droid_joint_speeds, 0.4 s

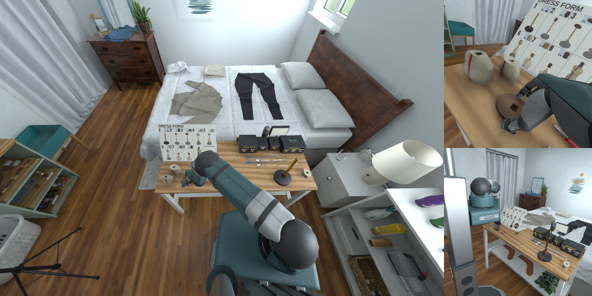R joints -51 87 80 -30 34, 410 485 15, -16 35 -92, 91 41 0, 37, tips 17 10 125, 15 81 126, 6 44 67. Torso joints 817. Base. Head 7 55. Camera 12 182 1019, 58 7 -81, 12 -99 0

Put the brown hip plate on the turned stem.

[-0.04, -0.06, -0.11, 0.34, -0.90, 0.77, 0.002, 0.006, -0.001, 0.001, -0.007, -0.001, 0.000, 0.003, -0.003, 0.000, 0.000, 0.000, 0.000, 0.00, 0.00]
